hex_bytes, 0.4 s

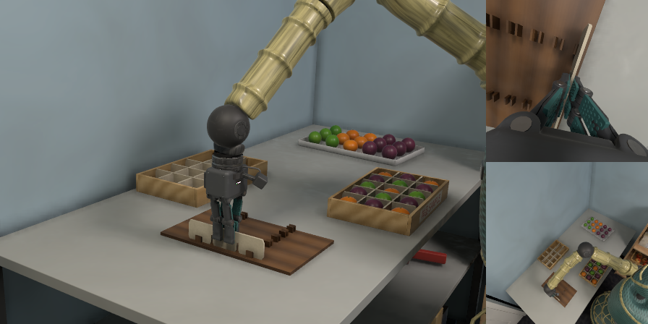R -21 497 1190, 0 100 0, -55 0 -84, 3. Base. Camera 1321, 1 28 96, 100 -3 0

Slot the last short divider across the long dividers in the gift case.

7FE80076A800800800FFF800800800
